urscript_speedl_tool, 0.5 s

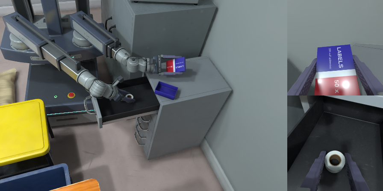R 32 998 812, 64 67 39, 52 0 -85, 41. L 272 833 907, 100 -3 6, 6 50 -86, 72. Camera 1533, 8 77 64, 99 -10 0

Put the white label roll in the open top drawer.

speedl(in_tool([0.000, 0.001, 0.000, 0.00, -0.01, 0.00]), a=5) # right
rq_move(59) # right
speedl(in_tool([-0.002, -0.001, 0.000, 0.00, 0.00, 0.00]), a=5) # left
rq_move(44) # left
